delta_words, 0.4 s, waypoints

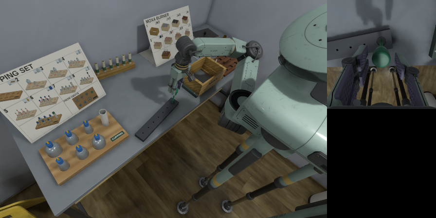R 140 652 648, 0 100 0, 74 0 67, 46. Base. Camera 1610, 9 79 61, 99 -11 0

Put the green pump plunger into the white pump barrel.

R down 4
